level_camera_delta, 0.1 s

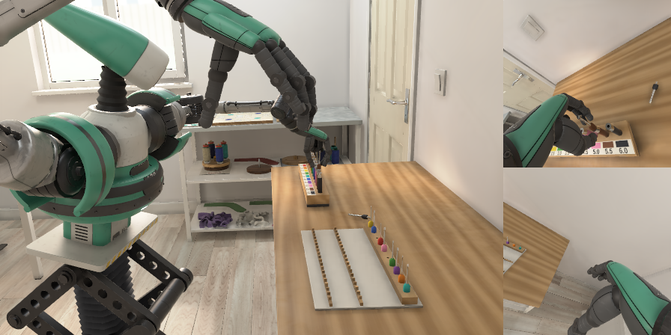R -2 87 507, 0 100 0, 97 0 -23, 96, tips 15 -12 123, 21 106 124, 4 106 125, -13 107 122, -28 104 102. L 191 392 1366, 4 100 2, -95 4 -32, 22, tips 15 -28 124, 23 -65 125, 6 -65 125, -10 -40 66, -22 -39 59. Base. Camera 522, -1 28 96, 100 5 0

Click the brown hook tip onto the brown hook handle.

R500500500 L500500499500500500501t500499500i500500500m500500500r500500499l501501500 B500500500
